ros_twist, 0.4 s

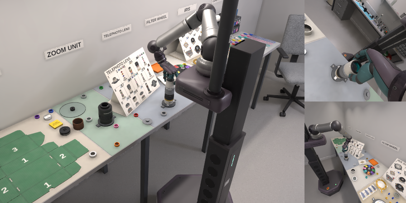R 394 -124 170, 0 0 -100, -96 -30 0, 46, tips 15 17 124, 24 77 125, 7 79 125, -10 40 62, -21 40 55. Base. Camera -538 1065 1056, 55 -61 -57, -73 -69 3

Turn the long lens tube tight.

twist: {linear: {x: -0.001, y: 0.000, z: 0.000}, angular: {x: 0.00, y: 0.00, z: -1.84}}
gripper: {position: 0.031}
thumb: {thumb_x: 0.000, thumb_y: 0.000, thumb_z: 0.000}
index: {index_x: 0.000, index_y: 0.000, index_z: 0.000}
middle: {middle_x: 0.000, middle_y: 0.000, middle_z: 0.000}
ring: {ring_x: 0.000, ring_y: 0.000, ring_z: -0.007}
little: {little_x: -0.001, little_y: 0.001, little_z: -0.005}
cmd_vel: {linear: {x: 0.000, y: 0.000}, angular: {z: 0.000}}
